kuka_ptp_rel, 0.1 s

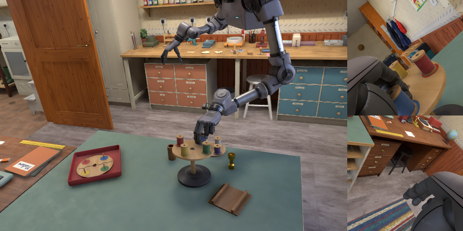R joints -33 53 139 18 -62 43, 350 -360 276, 0 0 -100, 100 0 0, 96, tips 15 -12 123, 26 105 124, 5 106 125, -16 106 122, -40 102 103. L joints -18 12 91 -60 -41 86, 414 436 140, 34 34 -88, -66 -57 -48, 31, tips 15 -24 124, 23 -70 125, 5 -69 125, -12 -43 55, -28 -40 51. Torso joints 631. Base. Camera 692 1377 763, -16 -88 -45, -97 22 -9

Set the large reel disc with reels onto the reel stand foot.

R: PTP_REL {A1 -0.10, A2 0.08, A3 0.02, A4 -0.05, A5 0.07, A6 0.10}
L: PTP_REL {A1 0.04, A2 0.09, A3 -1.66, A4 -2.49, A5 0.75, A6 3.08}
L: GRIP(16.1)
